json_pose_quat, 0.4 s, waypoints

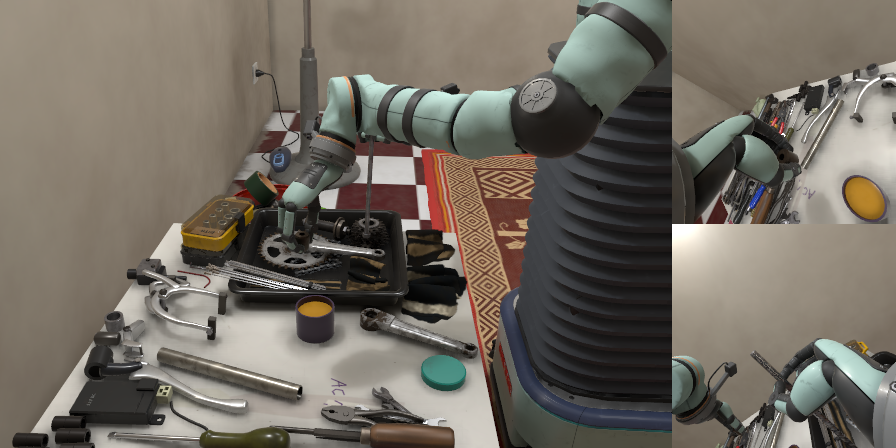R 504 -22 627, 37 93 0, 93 -37 0, 0, tips 15 30 90, 16 44 91, 5 38 53. L 590 199 553, 0 -1 -100, -57 -82 0, 14, tips 13 -26 104, 18 -53 104, 4 -52 105. Camera 483 937 969, 7 -88 -46, -100 -8 0
{"right": {"position": [0.504, -0.022, 0.627], "rotation": [0.395, -0.587, -0.396, -0.586], "gripper": 0.000, "thumb": [0.015, 0.030, 0.090], "index": [0.016, 0.044, 0.091], "middle": [0.005, 0.038, 0.053]}, "left": {"position": [0.590, 0.199, 0.553], "rotation": [0.003, 0.954, -0.299, 0.001], "gripper": 0.014, "thumb": [0.013, -0.026, 0.104], "index": [0.018, -0.053, 0.104], "middle": [0.004, -0.052, 0.105]}}

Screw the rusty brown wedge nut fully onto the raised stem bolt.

{"right": {"position": [0.504, -0.022, 0.629], "rotation": [0.395, -0.586, -0.396, -0.586], "thumb": [0.016, 0.039, 0.086], "index": [0.018, 0.036, 0.086]}, "left": {"position": [0.589, 0.200, 0.559], "gripper": 0.000, "thumb": [0.013, -0.036, 0.101], "index": [0.017, -0.047, 0.103], "middle": [0.004, -0.046, 0.102]}}
